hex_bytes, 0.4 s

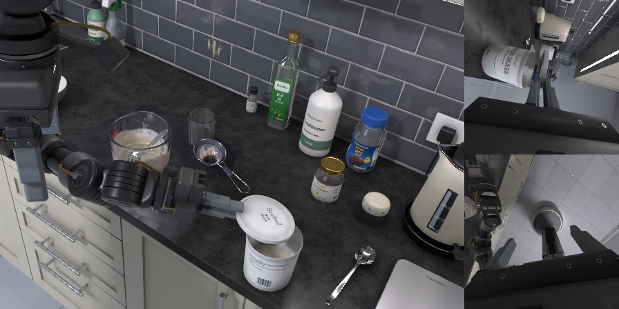R -178 339 417, 0 100 0, 18 0 -98, 110. L 68 613 632, 98 19 -2, 19 -98 -2, 8. Camera 1679, 6 61 79, 100 -10 0

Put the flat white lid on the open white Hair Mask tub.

8008008008008008000007DE81E8EE82C7A07FCF27
